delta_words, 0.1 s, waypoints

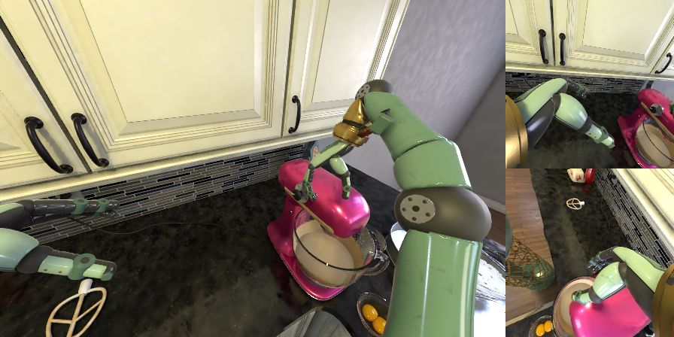R 163 236 279, 19 88 -43, -83 38 41, 50, tips 13 8 105, 18 70 106, 3 71 105. L -161 157 121, 69 58 44, 56 -5 -82, 81, tips 13 10 103, 18 -89 104, 3 -89 105. Camera 631, 0 52 85, 100 0 0

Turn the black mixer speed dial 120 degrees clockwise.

R left 23 down 17 away 5 ccw 14 tipright 14 open 1t500500500i500500500m500500500 L right 0 tipaway 0
